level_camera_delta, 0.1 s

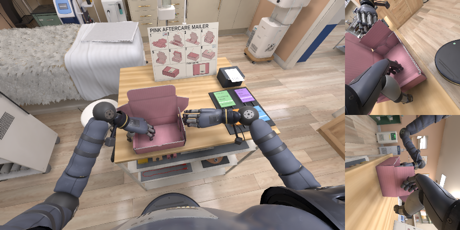R 86 514 352, -53 61 58, -84 -28 -47, 54, tips 15 12 124, 21 81 125, 4 81 126, -12 83 121, -28 84 109. L -146 580 287, -11 99 0, -98 -11 -17, 78, tips 15 0 124, 21 -93 125, 4 -93 125, -13 -94 121, -28 -94 107. Base. Head -8 54. Camera 1482, 0 81 59, 100 0 0

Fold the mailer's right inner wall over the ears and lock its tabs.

R475507500504498503501t500500500i500500500m500502500r500500500l500501500 L498515501497499505507t500500500i500502500m497483500r500501500l499500500
